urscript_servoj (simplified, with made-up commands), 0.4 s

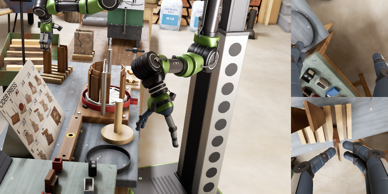R joints 26 35 48 -36 -87 -83, 583 -519 173, 4 7 -100, 49 87 8, 14, tips 0 -16 146, 12 14 147, -12 15 147. L joints 29 -4 109 -41 -102 -99, 355 452 211, 0 0 -100, -50 86 0, 126, tips 0 75 145, 12 -74 147, -12 -74 147. Torso joints 738. Base. Camera 838 1478 905, -35 -83 -44, -93 35 8
right: servoj([0.4457, 0.6181, 0.8463, -0.6197, -1.5248, -1.4501])
right: rq_move(227)
right: set_thumb([0.000, -0.016, 0.146])
right: set_index([0.012, 0.014, 0.147])
right: set_middle([-0.012, 0.015, 0.147])
left: servoj([0.5061, -0.0653, 1.8950, -0.7164, -1.7849, -1.7253])
left: rq_move(0)
left: set_thumb([0.000, 0.075, 0.145])
left: set_index([0.012, -0.074, 0.147])
left: set_middle([-0.012, -0.074, 0.147])
set_torso([0.738])
set_base([0.000, 0.000, 0.0000])

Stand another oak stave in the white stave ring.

right: servoj([0.4453, 0.6209, 0.8279, -0.6201, -1.5115, -1.4396])
right: set_thumb([0.000, -0.015, 0.145])
